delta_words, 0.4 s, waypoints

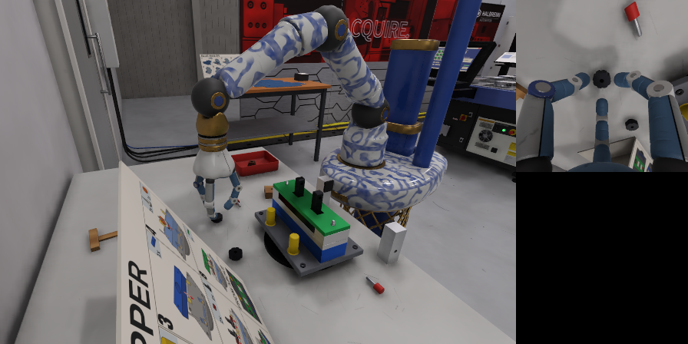R -93 352 539, -1 100 0, 81 1 -58, 38, tips 0 -27 147, 23 13 146, -24 14 147. Base. Camera 394, 1 44 90, 100 -2 0

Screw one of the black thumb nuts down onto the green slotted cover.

R down 22 tipaway 0 open 1t500500500i500500500m500500500 B500500500
